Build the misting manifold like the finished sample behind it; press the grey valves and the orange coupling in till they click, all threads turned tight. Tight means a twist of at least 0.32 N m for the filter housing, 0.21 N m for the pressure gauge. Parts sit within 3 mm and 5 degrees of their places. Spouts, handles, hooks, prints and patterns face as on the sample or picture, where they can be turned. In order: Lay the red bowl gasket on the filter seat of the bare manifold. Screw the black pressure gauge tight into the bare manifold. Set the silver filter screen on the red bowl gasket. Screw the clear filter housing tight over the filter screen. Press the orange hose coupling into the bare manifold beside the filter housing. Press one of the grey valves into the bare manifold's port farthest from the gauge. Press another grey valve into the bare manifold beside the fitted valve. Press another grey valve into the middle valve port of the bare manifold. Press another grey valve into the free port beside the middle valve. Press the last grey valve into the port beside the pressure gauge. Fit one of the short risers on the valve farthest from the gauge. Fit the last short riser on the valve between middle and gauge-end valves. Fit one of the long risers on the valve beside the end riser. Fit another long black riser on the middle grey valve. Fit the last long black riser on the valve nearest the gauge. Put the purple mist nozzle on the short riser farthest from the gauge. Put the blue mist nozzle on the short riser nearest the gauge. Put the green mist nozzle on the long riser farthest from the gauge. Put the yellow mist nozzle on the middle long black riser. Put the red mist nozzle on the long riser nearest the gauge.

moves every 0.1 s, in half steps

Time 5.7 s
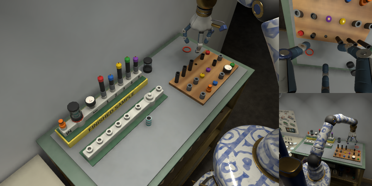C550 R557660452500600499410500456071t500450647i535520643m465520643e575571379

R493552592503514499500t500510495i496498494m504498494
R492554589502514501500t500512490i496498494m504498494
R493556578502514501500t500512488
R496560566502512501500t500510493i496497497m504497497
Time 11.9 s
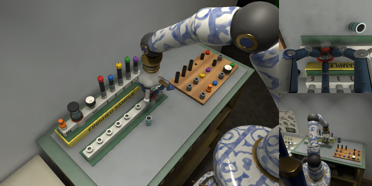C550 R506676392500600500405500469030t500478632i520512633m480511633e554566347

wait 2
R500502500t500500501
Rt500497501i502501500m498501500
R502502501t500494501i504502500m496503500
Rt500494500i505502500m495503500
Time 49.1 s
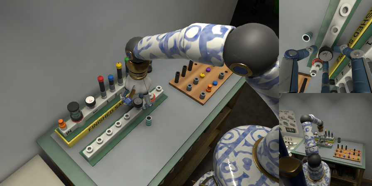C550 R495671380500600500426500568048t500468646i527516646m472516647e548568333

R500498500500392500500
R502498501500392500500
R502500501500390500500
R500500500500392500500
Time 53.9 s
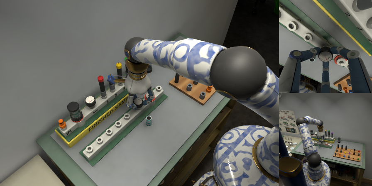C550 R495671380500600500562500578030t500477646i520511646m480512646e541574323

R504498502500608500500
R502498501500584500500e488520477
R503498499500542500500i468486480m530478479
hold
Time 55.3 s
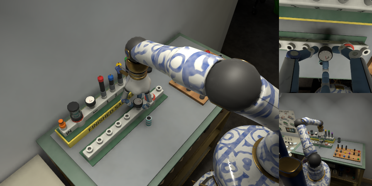C550 R495671380500600500593500537039t500472646i524513646m476514646e539577319

R499498502502402501500t500496500
R500500500500392500500
R502500501500392500500m499500500e514482524
R502500501500392500500
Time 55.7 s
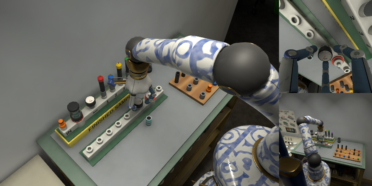C550 R495671380500600500531500595048t500468646i528516646m472516647e543573325

R500500500501390498500
R499500502502392501500
R500500500500392500500
R500498500500390500500
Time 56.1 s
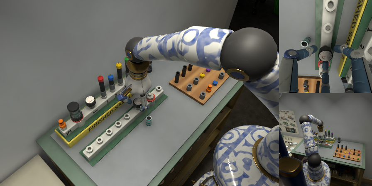C550 R495671380500600500451500587048t500468646i528516646m472516647e546569331

R500498500500392500500e513490521
R500500500500392500500
R500500500500390500500
R502500501502392501500
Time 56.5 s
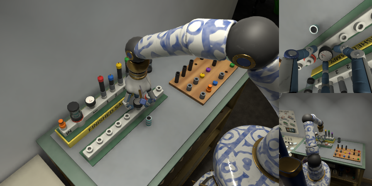C550 R495671380500600500403500523048t500468646i528516646m472516647e550567336

R503500499502392501500
R500498500501392498500
R500498500501392498500
R500500500500390500500e510496519
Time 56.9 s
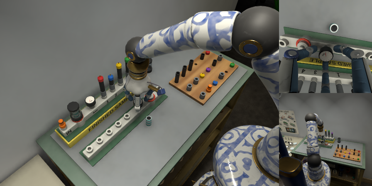C550 R495671380500600500417500444048t500468646i528516646m472516647e553565342

R500500500500390500500
R500500500500392500500
R500500500500392500500
R500500500502392501500
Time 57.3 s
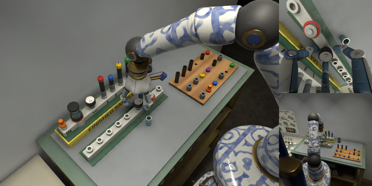C550 R495671380500600500485500401048t500468646i528516646m472516647e555565347

R500498500502416501500
R502498501500460500500
hold
hold
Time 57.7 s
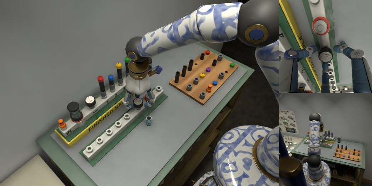C550 R495671380500600500513500401048t500468646i528516646m472516647e557564350

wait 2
Rt500504500i496498500m505498500
hold
Rm504497500
Rt500504500i496498500m504497500
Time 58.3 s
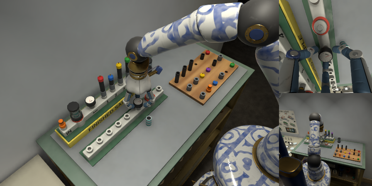C550 R495671380500600500513500401040t500472646i524514646m476514647e557564350

Rm504497500
R500500500t500504501i496498501m501500500
Rt500504500i496498500
Rt500504500i499499500m500500499
Rt500502499i497498498m505497498
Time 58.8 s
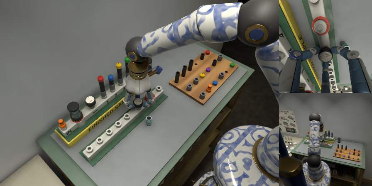C550 R495671380500600500513500401033t500476646i521512646m478513647e557564350

Rt500504498i493496497m510494497
Rt500505498m510494497
Ri493496497
R500500500500524500500
R500500500500568500500m508496497
R500500500500598500500e486502472
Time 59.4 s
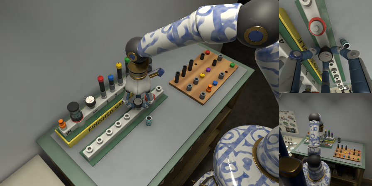C550 R495671380500600500489500401033t500476646i521511646m478513647e556565348

R500500500500608500500
R500500500500610500500t500506498i490496497m508494497
R502500501500608500500t500507497i489496496m509493496
R500500500498608499500i488496496
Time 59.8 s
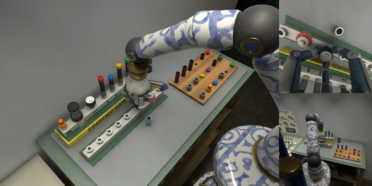C550 R495671380500600500420500440032t500477646i521511647m479513647e553565343

R499500502497608501500m509492496
R501500503499610502500e484506471
R501500503500610500500
R499500502500610500500
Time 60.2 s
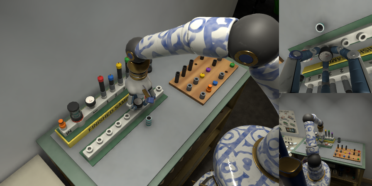C550 R495671380500600500400500507032t500477646i521511647m479513647e550566337

R501500503500610500500
R502500501500610500500
R502500501500608500500
R502500501500608500500e481514471
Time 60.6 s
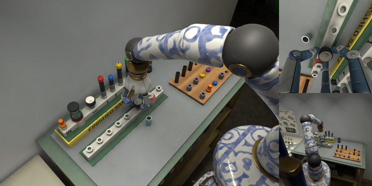C550 R495671380500600500446500584032t500476646i521511647m479512647e547568332

R502500501498608499500
R502500501499610502500
R502500501500610500500e484518471
R502500501500606500500
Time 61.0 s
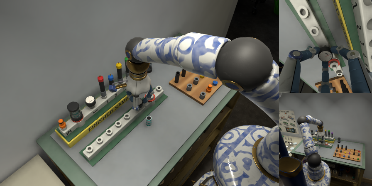C550 R495671380500600500515500599032t500476646i521511647m479512647e543572326

R502500501500598500500i488498495m509495496
R502500501500590500500
R502500501500582500500e485520478
R502500501499574502500m507493496
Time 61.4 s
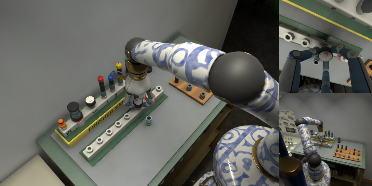C550 R495671380500600500581500559032t500476646i522509646m480514646e540576321

R502500501499566502500
R502500501500550500500i486501496m505489497
Rm503487497
R501498498500506500500
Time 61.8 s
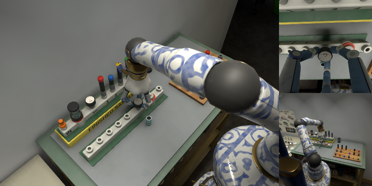C550 R495671380500600500596500528032t500476646i521509646m482516646e539578319

Ri488502496m503486496
hold
R501500498498506499500t500516493i478497490m513480491
R501500498498512499500t500527486i466489479m525473480
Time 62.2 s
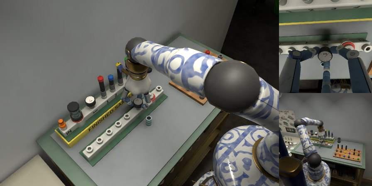C550 R495671380500600500597500525031t500476646i521509646m481515646e539578319

R500500500500518500500t501533480i459485470m532470471
R501498498500520500500m532470471
R501498498500516500500i460486471m531469471
Rm530468471
